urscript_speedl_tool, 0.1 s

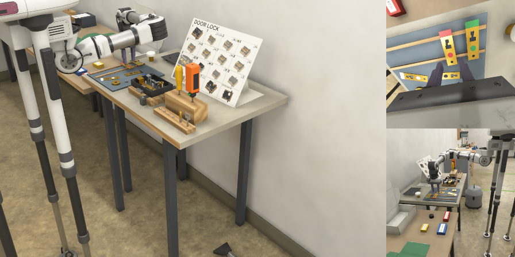R -321 756 1933, 0 100 -1, 77 1 64, 38. Base. Camera 1691, 0 51 86, 100 0 0

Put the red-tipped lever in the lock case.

speedl(in_tool([-0.002, 0.003, 0.069, 0.00, 0.00, 0.00]), a=5)
rq_move(168)
set_base([0.000, 0.000, 0.00])
